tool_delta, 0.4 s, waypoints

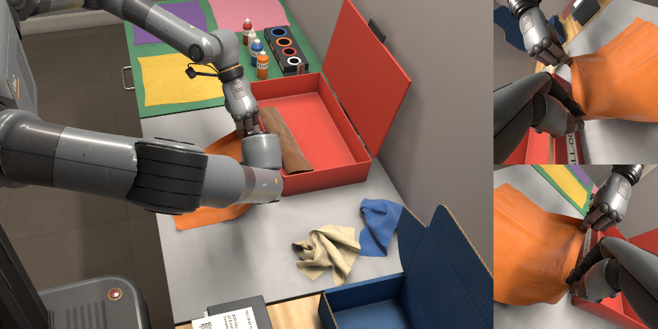R 35 894 819, 14 99 3, -7 -2 100, 0, tips 13 41 123, 24 49 124, 6 45 63, -14 43 56. L -5 896 980, 14 99 3, -40 3 91, 0, tips 15 -40 124, 24 -51 125, 6 -45 64, -14 -43 56. Base. Camera 971, 0 72 69, 100 -1 0

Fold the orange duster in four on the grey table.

R507499496500497500500t505510497i499490496m500500500r500500500 L506501496500497500500t503487496i499511495m500500500r500500500 B500500500
